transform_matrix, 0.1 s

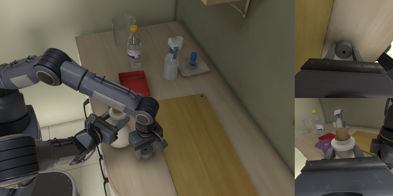R 496 16 120, 68 71 -17, 72 -69 0, 53. L 578 -81 22, 0 0 -100, -91 -40 0, 50. Base. Camera 490 -688 918, 10 70 -71, 99 -13 2
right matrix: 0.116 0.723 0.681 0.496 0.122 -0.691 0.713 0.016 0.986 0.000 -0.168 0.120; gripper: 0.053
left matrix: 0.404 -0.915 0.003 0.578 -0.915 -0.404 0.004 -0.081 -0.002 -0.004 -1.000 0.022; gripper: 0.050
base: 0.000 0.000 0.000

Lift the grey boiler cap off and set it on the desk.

right matrix: 0.120 0.722 0.682 0.497 0.124 -0.692 0.711 0.015 0.985 0.000 -0.173 0.119; gripper: 0.044
left matrix: 0.405 -0.914 0.004 0.578 -0.914 -0.405 0.006 -0.081 -0.004 -0.006 -1.000 0.021; gripper: 0.066
